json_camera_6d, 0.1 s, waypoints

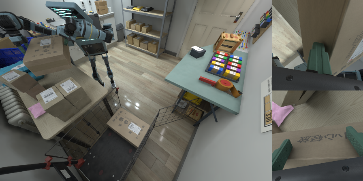R -882 -312 786, 5 77 64, -46 -55 70, 104. L -639 -426 871, -65 42 63, -75 -23 -62, 0. Base. Camera 1490, -2 -64 -77
{"right": {"position": [-0.882, -0.312, 0.786], "rotation": [-0.888, 0.323, -0.328, -0.458, -0.549, 0.699], "gripper": 0.104}, "left": {"position": [-0.639, -0.426, 0.871], "rotation": [0.118, 0.875, -0.469, -0.749, -0.232, -0.621], "gripper": 0.000}, "base": [0.000, 0.000, 0.000]}

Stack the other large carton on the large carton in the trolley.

{"right": {"position": [-0.872, -0.321, 0.784], "rotation": [-0.883, 0.326, -0.338, -0.467, -0.535, 0.704], "gripper": 0.104}, "left": {"position": [-0.651, -0.430, 0.864], "rotation": [0.121, 0.866, -0.485, -0.716, -0.262, -0.647], "gripper": 0.000}, "base": [0.000, 0.000, 0.000]}
